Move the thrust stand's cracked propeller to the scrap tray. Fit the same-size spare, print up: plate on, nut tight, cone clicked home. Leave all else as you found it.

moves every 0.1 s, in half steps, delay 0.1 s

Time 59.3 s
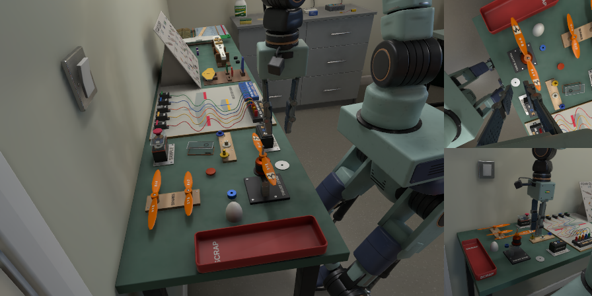C534 R525584393500600500400500501031e590476439

R457488440500486500500
R462498450500490500500
R473504465498492500500
R484504478
R491502487
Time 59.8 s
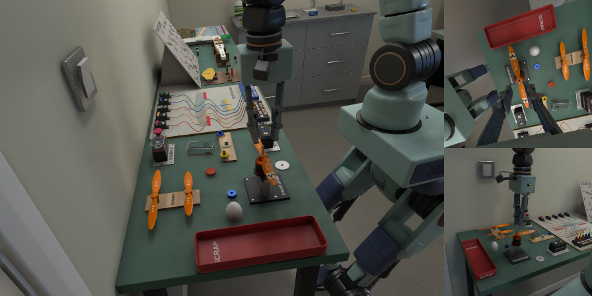C534 R516582380501600500401501490031e580474427

R495502493500500502500
hold
R500500500
hold
hold
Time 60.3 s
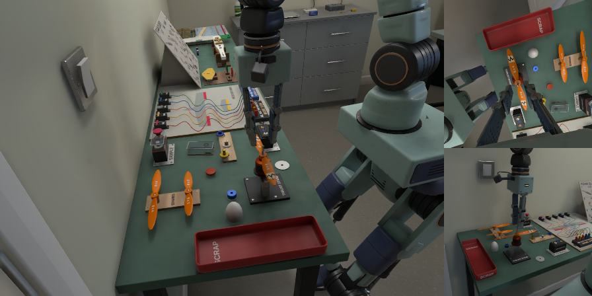C534 R515582379500600500401500490031e579475427

R500506500
R500514500
R500526498
R500538500
R500538500
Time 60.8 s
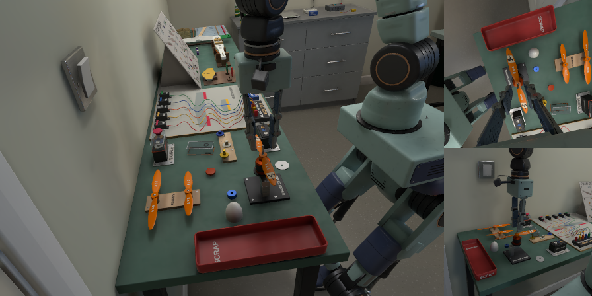C534 R515586379500600500401500490031e576475427

R500528500
R502518500
R500510500
hold
R500502500
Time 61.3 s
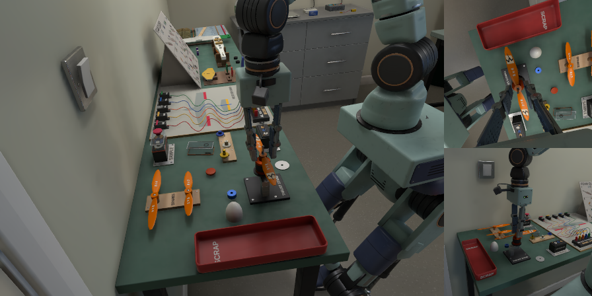C534 R515592379500600500401500490031e572477428

R500500500500500500469
hold
hold
hold
hold
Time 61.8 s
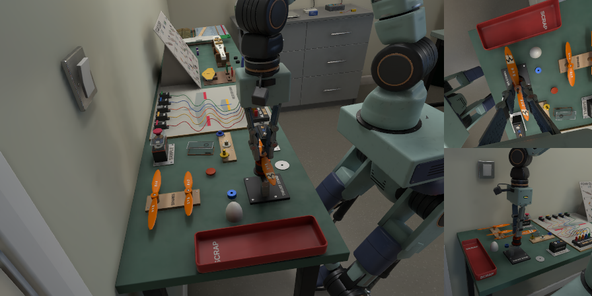C534 R515592379500600500401500490018e572477428

hold
hold
hold
R500492500
R500484500500502500500
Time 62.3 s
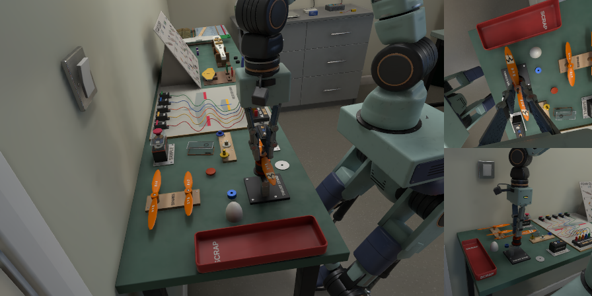C534 R515592379500600500401500490017e572477428

R500474500500510500500
R500466500500520500500
R500456500500530500500
R500454496500536500500
R497460484500538500500
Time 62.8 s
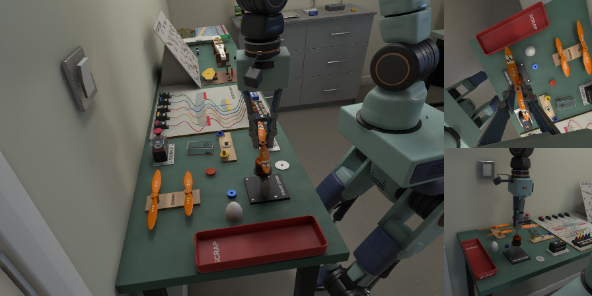C534 R515582379500600500401500511017e581473422

R495470469500538500500
R494482459500538500500
R492490453500538500500
R491496447500538500500
R491500447500536500500
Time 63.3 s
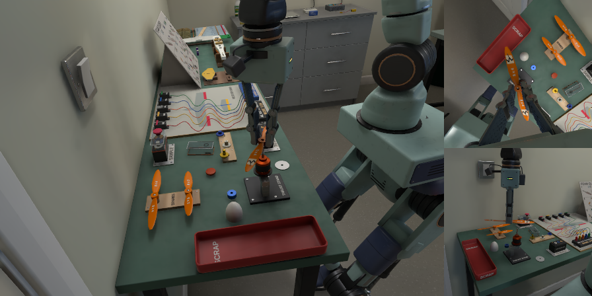C534 R513577369500600500410500543017e579473418

R491502447500538500500
R491504447500538500500
R491508449500538500500
R493512449500538502500
R492516451500538502500
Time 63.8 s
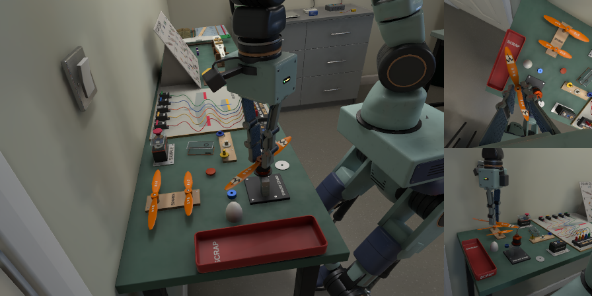C534 R511579353500600501433500574017e566478414

R492522453500538500500
R492528457498538500500
R494534459498538502500
R495540465500538502500
R495544471500538500500
